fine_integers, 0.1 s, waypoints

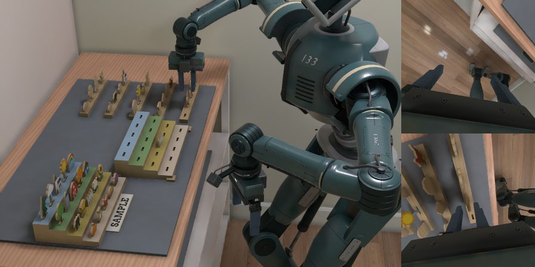R 307 -448 91, 0 0 -100, -90 43 0, 26. L 369 282 130, 0 0 -100, 0 -100 0, 110. Base. Camera 799 1442 1129, -23 -82 -53, -96 29 -2
30705,-44765,9109,16756,-26525,21,2623,36864,28248,13027,31412,12,5,11000,0,0,0

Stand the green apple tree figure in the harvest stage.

30765,-44548,6209,16782,-26439,72,2623,36948,28207,13050,31413,18,5,11000,13,59,8
